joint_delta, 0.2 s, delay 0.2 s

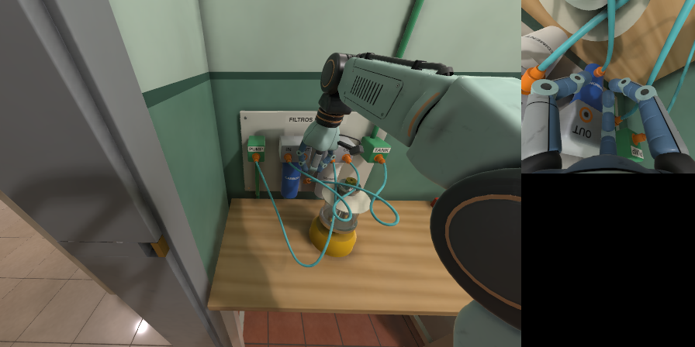R joints -8 12 60 3 88 -102, 549 83 239, 11 11 -99, -34 94 7, 21, tips 0 -34 147, 8 5 147, -10 6 146. Torso joints 21. Base. Camera 111 213 523, 82 3 -57, 4 -100 0

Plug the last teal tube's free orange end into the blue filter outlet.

R498505556506441489499i500500500m500500500 B500500500
